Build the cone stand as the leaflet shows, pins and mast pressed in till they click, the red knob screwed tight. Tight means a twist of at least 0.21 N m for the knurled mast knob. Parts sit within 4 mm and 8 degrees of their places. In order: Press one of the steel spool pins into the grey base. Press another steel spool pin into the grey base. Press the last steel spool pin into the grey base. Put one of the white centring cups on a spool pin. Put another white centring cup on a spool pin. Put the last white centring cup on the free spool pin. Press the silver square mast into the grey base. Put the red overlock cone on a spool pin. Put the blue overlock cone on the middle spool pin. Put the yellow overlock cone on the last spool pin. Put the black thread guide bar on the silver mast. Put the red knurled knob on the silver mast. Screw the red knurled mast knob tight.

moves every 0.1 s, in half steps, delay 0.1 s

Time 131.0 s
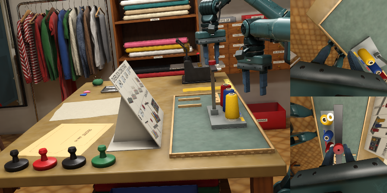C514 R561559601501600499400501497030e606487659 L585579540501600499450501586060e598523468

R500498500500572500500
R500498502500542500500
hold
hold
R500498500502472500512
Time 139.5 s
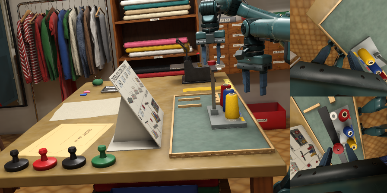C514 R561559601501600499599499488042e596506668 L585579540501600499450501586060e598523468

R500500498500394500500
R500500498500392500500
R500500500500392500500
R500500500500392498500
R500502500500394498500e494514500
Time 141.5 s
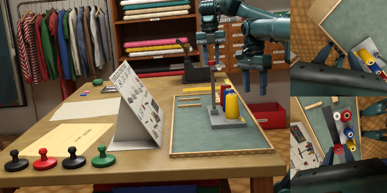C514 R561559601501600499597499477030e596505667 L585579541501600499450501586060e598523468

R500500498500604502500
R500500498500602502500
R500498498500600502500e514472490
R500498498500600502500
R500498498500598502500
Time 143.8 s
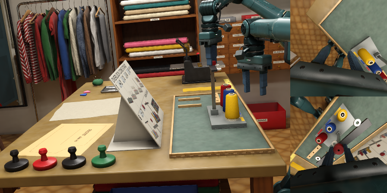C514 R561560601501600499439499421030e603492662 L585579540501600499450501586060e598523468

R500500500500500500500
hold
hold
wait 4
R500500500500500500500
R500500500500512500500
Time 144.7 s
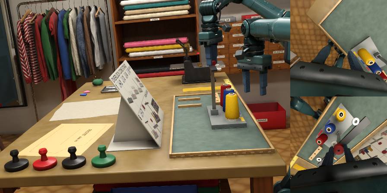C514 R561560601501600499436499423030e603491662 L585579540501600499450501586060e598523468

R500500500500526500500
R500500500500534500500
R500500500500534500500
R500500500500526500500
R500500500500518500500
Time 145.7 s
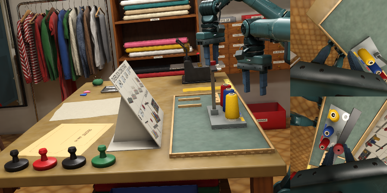C514 R561560601501600498414500448030e604489661 L585579540501600499450501586060e598523468

R500500500500528500500
R500500500500532500500
R500500502500534500500
R500500500500492500500
hold
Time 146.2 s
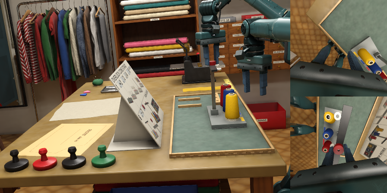C514 R561560601500600498405500468030e605487659 L585579540501600499450501586060e598523468

R500500500500488500500
hold
hold
R500500500500496500512
hold
hold
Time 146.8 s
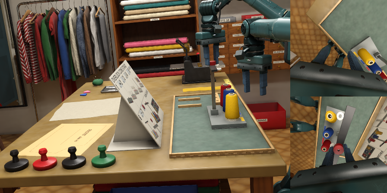C514 R561560601501600498408500461032e605488660 L585579540501600499450501586060e598523468

hold
R500494500
R500476500
R502462504
R506460514
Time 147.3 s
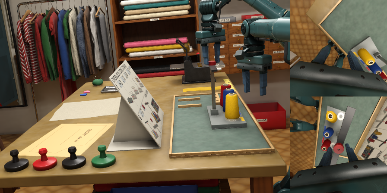C514 R561558601501600498409500459042e605488660 L585579540501600499450501586060e598523468

R512466532
R525474560
R535478586
R541482600
R541486604
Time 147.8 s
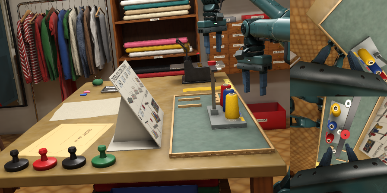C514 R566549614500600498409499459042e614485671 L585579540501600499450501586060e598523468

R541488606500500498500
R541490604e559540583
R539492596
R533492582
R523494558
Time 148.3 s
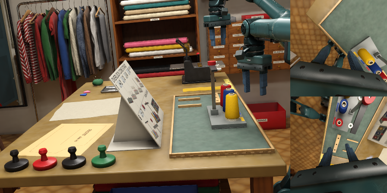C514 R576546642500600498409499459042e631493694 L585579541501600499450501586060e598523468

R514496536
hold
R500500504
hold
hold
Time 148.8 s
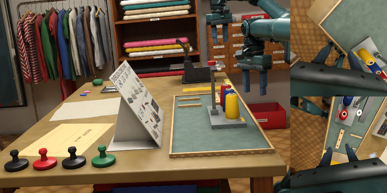C514 R580545651500600498409499459042e636497700 L585579540501600499450501586060e598523468

hold
hold
hold
hold
hold
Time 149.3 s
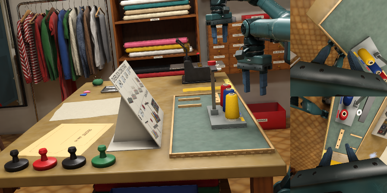C514 R580545651500600498409500459042e636497700 L585579540501600499450501586060e598523468

hold
hold
hold
hold
hold
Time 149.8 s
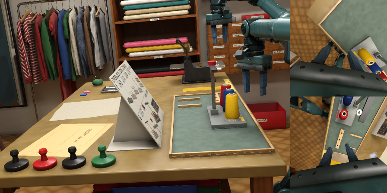C514 R580545651500600498409500459042e636497700 L585579540501600499450501586060e598523468

done
